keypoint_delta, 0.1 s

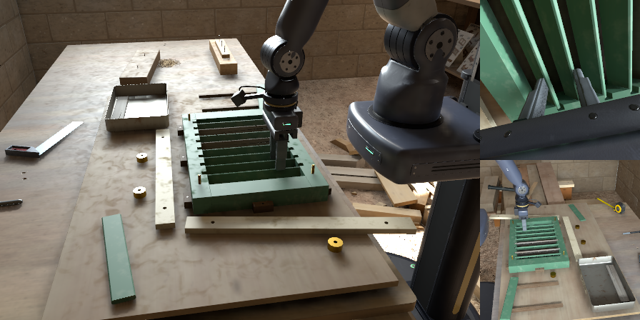R 80 441 805, 0 100 0, -17 0 99, 40. Base. Camera 520, 0 48 88, 100 0 0

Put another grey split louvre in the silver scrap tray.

R498489503502498495502501495 B500500500
